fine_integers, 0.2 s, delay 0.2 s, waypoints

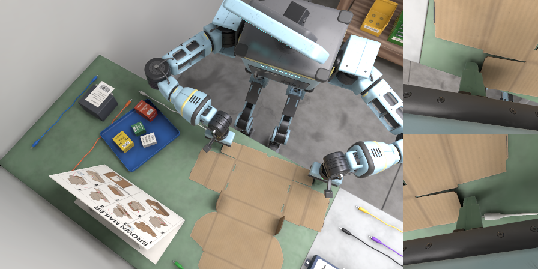R 446 -129 17, -1 -1 -100, 1 -100 1, 0. L 445 293 16, 1 0 -100, 0 -100 0, 0. Base. Camera 908 50 1232, -36 -20 -91, -40 92 -5
44647,-12941,1656,31306,125,-118,0,44476,29336,1639,31399,-37,120,0,0,0,0

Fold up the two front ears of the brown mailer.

44645,-12942,956,31314,127,-97,28,44473,29337,939,31438,-77,157,0,24,28,-2
